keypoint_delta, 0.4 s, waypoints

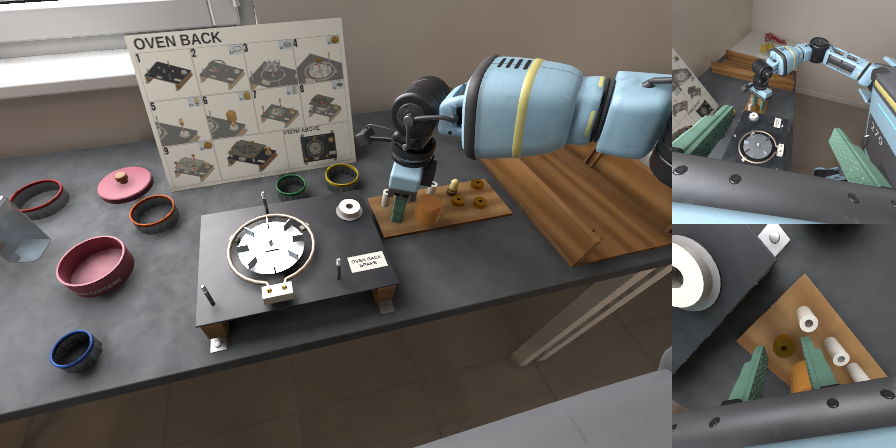R 123 448 435, -1 100 -1, 29 1 96, 39. L -295 64 234, 92 33 24, 25 0 -97, 110. Base. Head -14 49. Camera 1284, 0 75 66, 100 0 0

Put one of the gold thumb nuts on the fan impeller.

R499512500502500500502500500 L500500500 B500500500
